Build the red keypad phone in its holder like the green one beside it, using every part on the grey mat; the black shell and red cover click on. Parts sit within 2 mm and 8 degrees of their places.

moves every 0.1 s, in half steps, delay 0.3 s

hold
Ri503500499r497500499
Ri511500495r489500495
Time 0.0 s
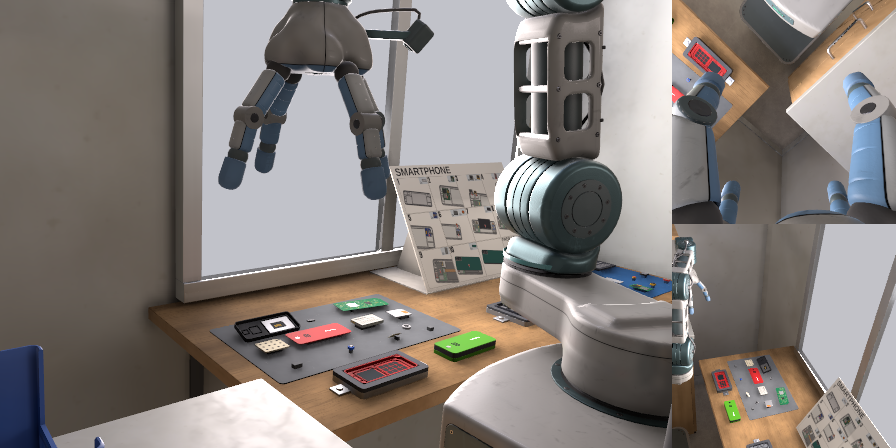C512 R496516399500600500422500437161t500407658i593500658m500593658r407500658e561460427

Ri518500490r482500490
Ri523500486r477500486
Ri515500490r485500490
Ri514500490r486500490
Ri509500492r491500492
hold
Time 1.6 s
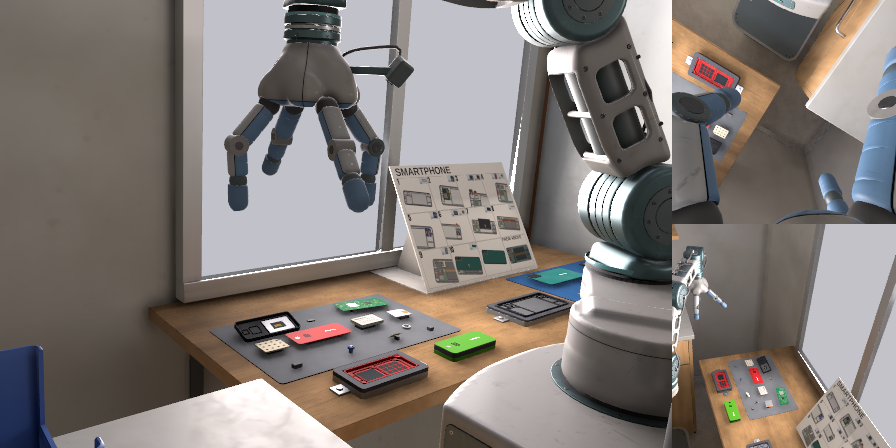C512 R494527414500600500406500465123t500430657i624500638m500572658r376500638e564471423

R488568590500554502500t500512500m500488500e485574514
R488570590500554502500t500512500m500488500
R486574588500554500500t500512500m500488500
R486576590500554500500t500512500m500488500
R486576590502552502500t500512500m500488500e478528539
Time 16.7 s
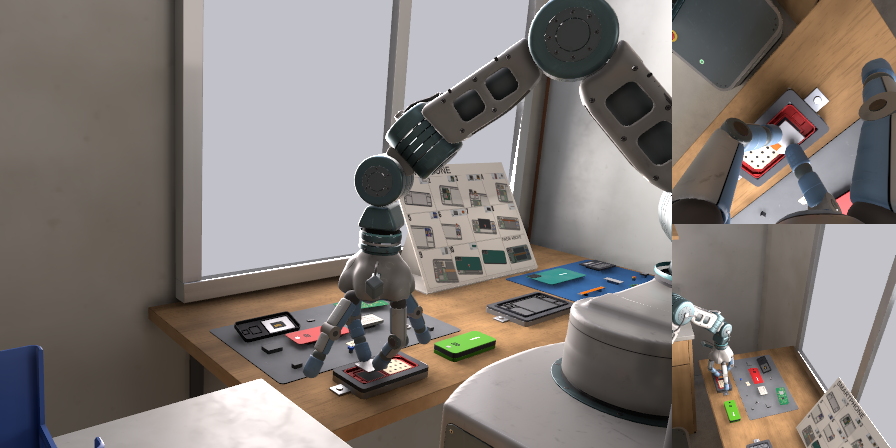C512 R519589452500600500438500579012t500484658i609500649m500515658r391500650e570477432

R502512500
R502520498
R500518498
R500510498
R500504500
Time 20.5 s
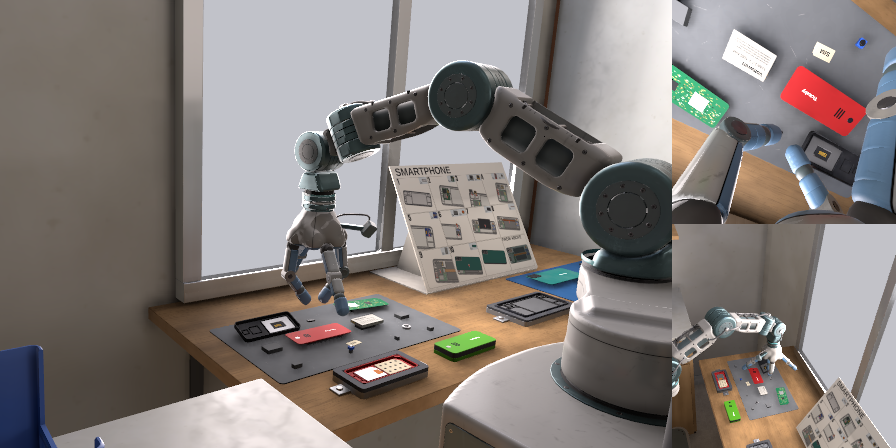C512 R495586506500600499409500457014t500483657i624500638m500516658r376500638e548495465

hold
R500520500
R500538500
R500542500
R502532502
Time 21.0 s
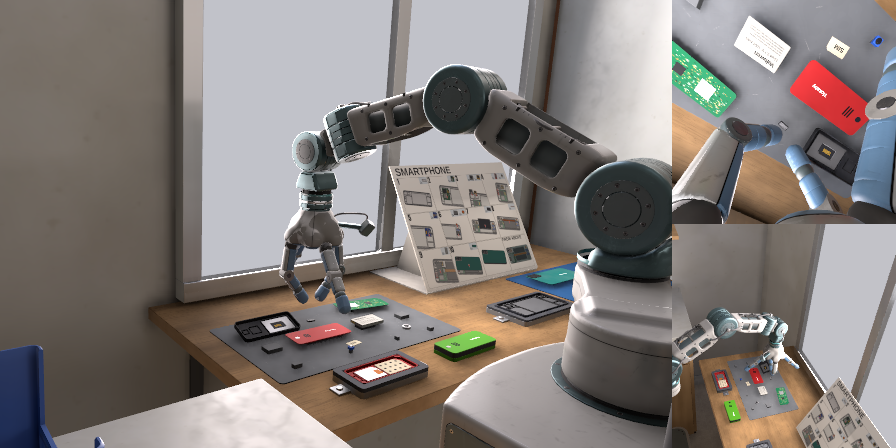C512 R494586508500600500411500453014t500484657i624500638m500516658r376500638e547497466

R502522502
R500512500
hold
R500502500
hold
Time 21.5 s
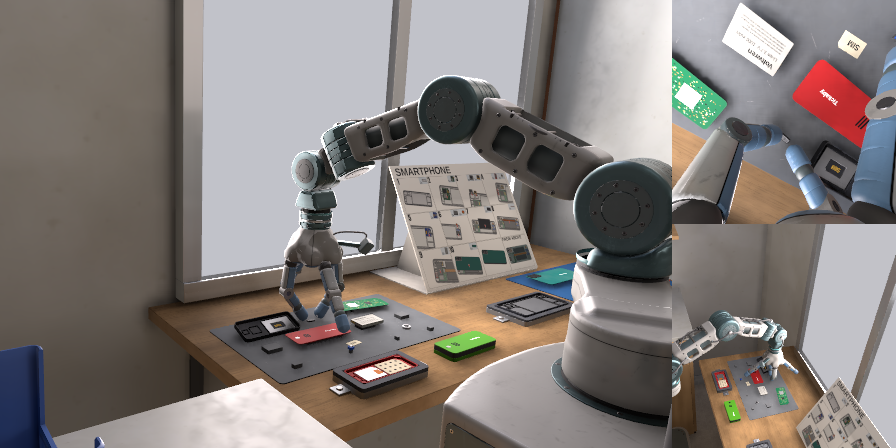C512 R495595508500600500411500454014t500484657i624500638m500516658r376500638e546500467

hold
Rt500505500m500495500
hold
Rt500505500m500494500
Rt500505500m500494499
Rt500505500m500493499
Rt500501500m500497499
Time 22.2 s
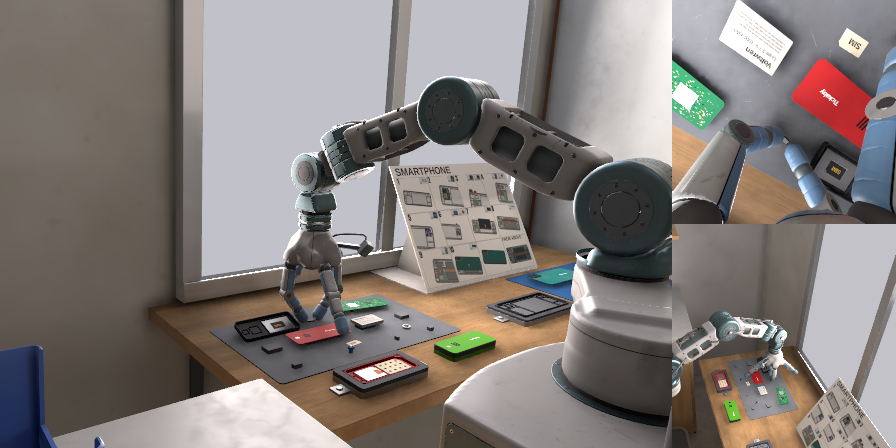C512 R494595508500600500411500453006t500488658i624500638m500514658r376500638e546500467

Rt500504498i498500501m500493497r502500501
Rt500507496i494500505m500489494r506500505
Ri493500506m500490495r507500506
Rt500506497i493500505r507500505
Ri493500505r507500505
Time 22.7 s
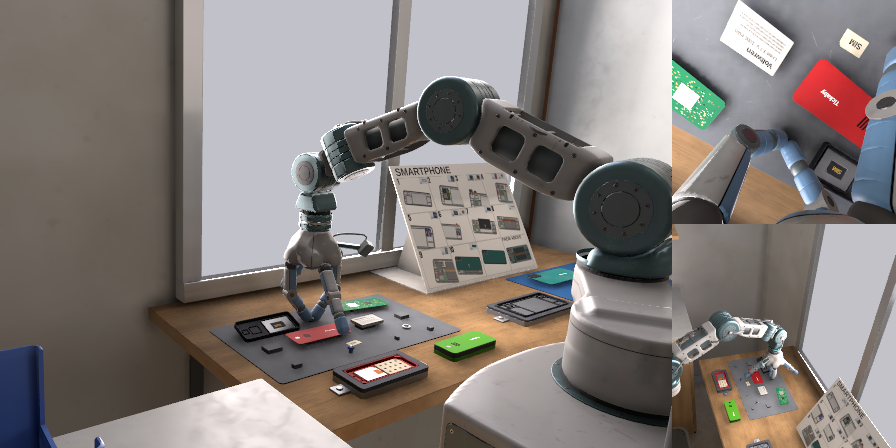C512 R494595508500600500411500454000t500492657i624500638m500508657r376500638e546500467

R500498500i493500505r507500505
R500492500i493500505r507500505
R503478490500506500500i493500505r507500505e513490488
R510464469500518500500i493500504r507500504
R519462439500538500500i493500504r507500504
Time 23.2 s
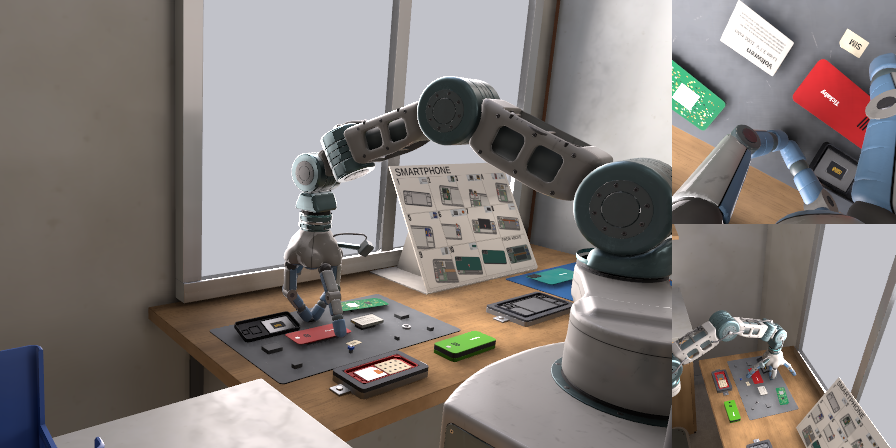C512 R495595508500600500411500454000t500493657i613500647m500508657r387500647e546500467

R528474408500560500500i492500504r508500504
R533486387500574500500i493500504
R536492381498578500500i494500503r506500503
R536498381498578500500e539466433
R537502383498578498500
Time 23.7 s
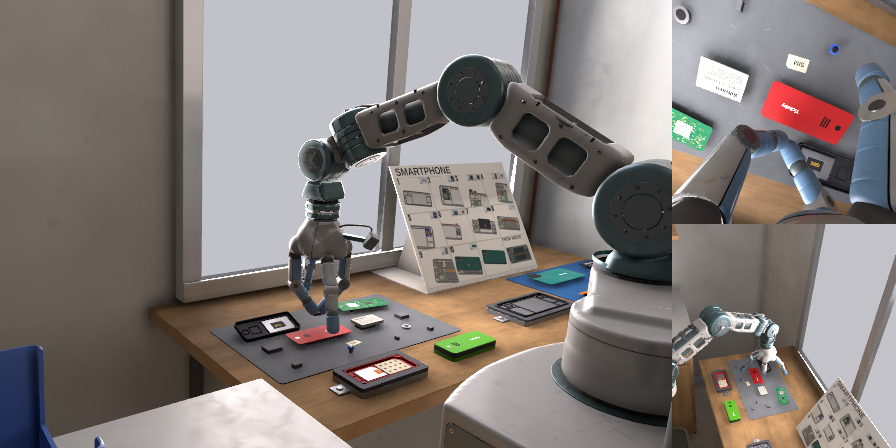C512 R499588493500600501401500487000t500493657i602500653m500508657r398500653e555488455

R536506381498576500500
R534512381498576500500
R531512400498566500500
R522508433498546500500
R512506464498526498500
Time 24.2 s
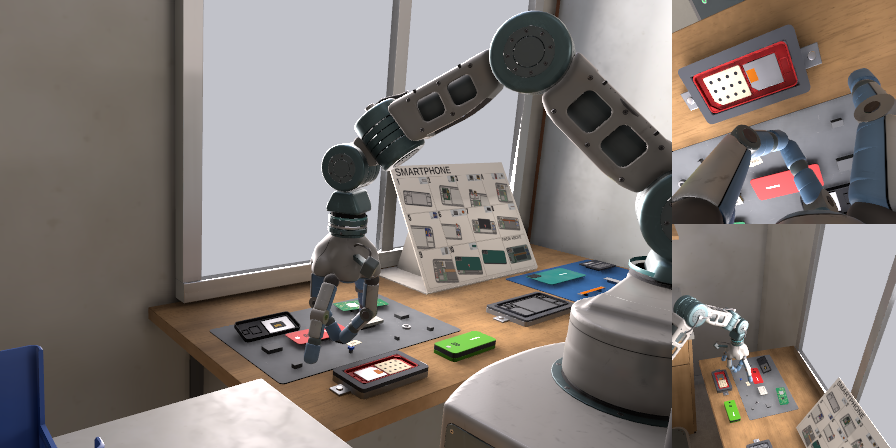C512 R509588464500600501414499550000t500493657i598500655m500508657r402500655e563480440

hold
R500500498
hold
R500500500
R500506500
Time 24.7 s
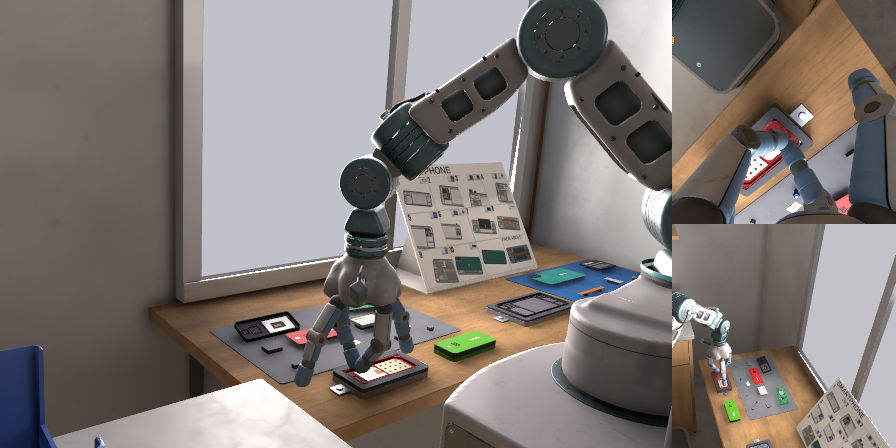C512 R514590448500600500438500578000t500493657i598500655m500508657r402500655e566477432

R500514500
R502518500
R502514500
R500506500
R500504500
